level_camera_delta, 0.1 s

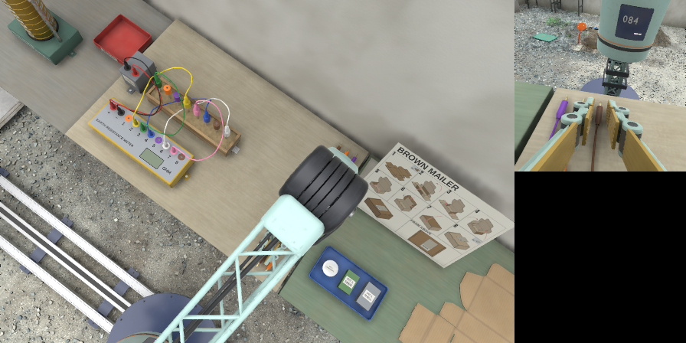R 144 1246 54, -47 57 -68, -83 0 56, 24. Camera 1282, 9 96 26, 100 -9 0

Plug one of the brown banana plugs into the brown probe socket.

R500509500501500499500
